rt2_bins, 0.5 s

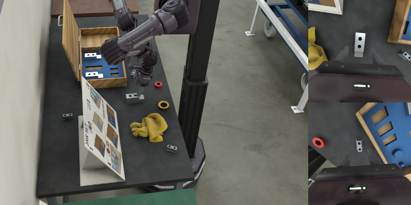R 234 -72 83, 0 1 -100, 90 -43 -1, 49. L 222 133 78, 30 5 -95, 13 -99 -1, 67. Base. Camera 299 1536 1348, -9 -71 -70, -100 8 5

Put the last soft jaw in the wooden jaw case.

0 128 128 128 128 128 128 140 139 130 92 128 128 128 99 128 128 128
